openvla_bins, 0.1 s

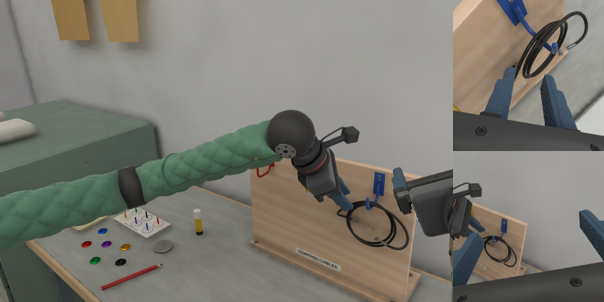R 279 15 448, 32 -29 90, 85 -32 -41, 110. L 246 97 753, 63 61 48, -10 67 -74, 30. Camera 1508, -7 -93 -36

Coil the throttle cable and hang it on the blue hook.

128 128 128 128 128 128 255 121 120 117 127 128 128 107
